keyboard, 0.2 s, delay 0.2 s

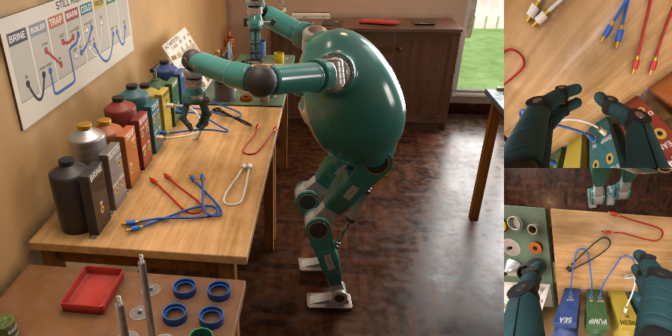R 5 521 2072, 0 100 0, -2 0 -100, 126, tips 0 -75 146, 12 74 147, -12 74 147. L -208 670 1644, -4 100 4, -82 -1 -58, 17, tips 0 18 145, 12 -17 147, -12 -17 147. Base. Camera 821, -1 45 89, 100 2 0

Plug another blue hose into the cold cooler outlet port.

B 5 -7 2.5
